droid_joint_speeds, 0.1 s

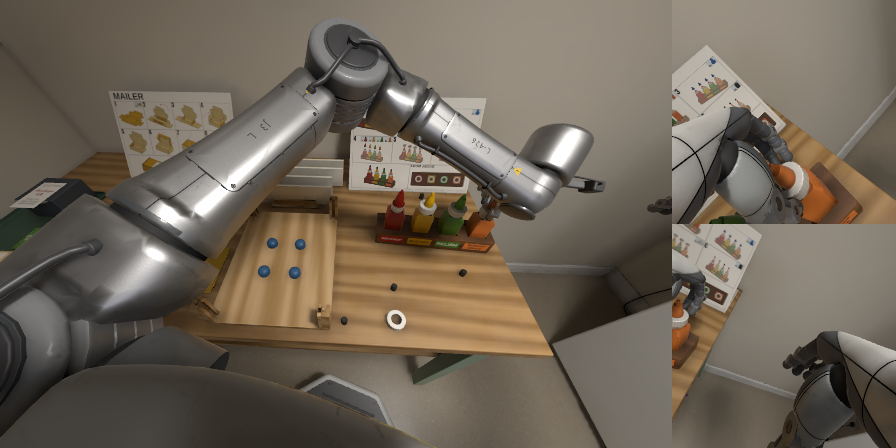R joints 53 105 -44 108 -87 59 -155, 538 -439 247, 0 0 -100, 100 0 0, 104, tips 9 -10 133, 25 112 135, 6 113 135, -11 113 131. L joints 107 12 -97 88 68 -70 107, 640 -211 134, -1 -2 -100, -100 0 1, 44, tips 14 -20 134, 25 -81 135, 7 -80 136, -11 -44 71. Torso joints 696. Base. Camera 129 23 532, 62 22 -75, 33 -94 0

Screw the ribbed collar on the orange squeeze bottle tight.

[-0.02, -0.01, -0.01, 0.03, -0.04, -0.03, 0.04, 0.00, 0.000, 0.000, 0.000, 0.000, 0.000, 0.000, 0.000, 0.000, 0.000, 0.000, 0.000, 0.000, 0.08, -0.49, 0.00, -0.75, 0.63, -0.73, 0.90, 0.58, 0.000, 0.000, 0.000, 0.000, 0.000, 0.000, 0.000, 0.000, 0.000, 0.000, 0.000, 0.000, 0.020, 0.000, 0.000, 0.00]
